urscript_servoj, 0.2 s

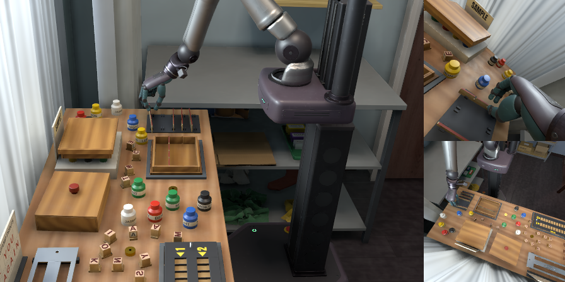R joints 21 46 -7 116 -53 -30 28, 510 -145 867, 7 0 -100, 99 7 7, 10, tips 15 34 124, 24 60 125, 6 59 125, -10 40 66, -21 39 60. Torso joints 736. Base. Camera 465 1538 1693, -9 -86 -50, -100 8 5
servoj([0.3728, 0.7992, -0.1258, 2.0159, -0.9251, -0.5248, 0.4938])
rq_move(228)
set_thumb([0.015, 0.034, 0.124])
set_index([0.024, 0.060, 0.125])
set_middle([0.006, 0.059, 0.125])
set_ring([-0.010, 0.040, 0.066])
set_little([-0.021, 0.039, 0.060])
set_torso([0.736])
set_base([0.000, 0.000, 0.0000])

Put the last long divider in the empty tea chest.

servoj([0.4430, 0.8561, -0.1153, 1.9401, -1.0309, -0.5352, 0.5397])
rq_move(227)
set_ring([-0.010, 0.040, 0.065])
